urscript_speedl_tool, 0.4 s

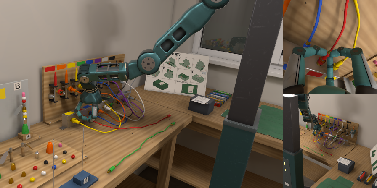R -194 525 1077, -10 99 -8, -42 -11 -90, 8, tips 0 -17 136, 8 5 135, -9 5 136. Base. Camera 1403, 3 32 95, 99 -10 0

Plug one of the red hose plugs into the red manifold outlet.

speedl(in_tool([-0.036, -0.004, -0.004, -0.01, 0.00, -0.02]), a=5)
rq_move(240)
set_thumb([0.000, 0.012, -0.015])
set_index([-0.017, -0.009, -0.025])
set_middle([0.018, -0.010, -0.025])
set_base([0.000, 0.000, 0.002])
